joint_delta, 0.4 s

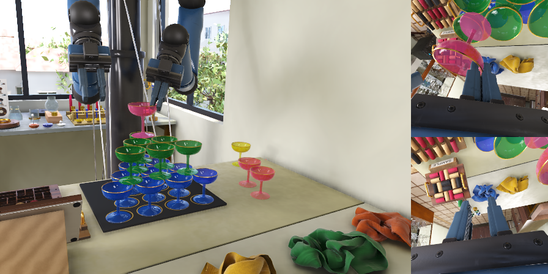R joints 15 6 133 4 -106 -4, 499 -315 972, 54 -8 -84, 16 99 1, 28. L joints -38 20 105 8 -89 8, 511 -157 944, 38 -46 -80, 57 80 -19, 6. Torso joints 638. Base. Camera 1281 -541 1070, -79 56 -24, 57 82 4

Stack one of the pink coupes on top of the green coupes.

L502484472504540495522 B500500500
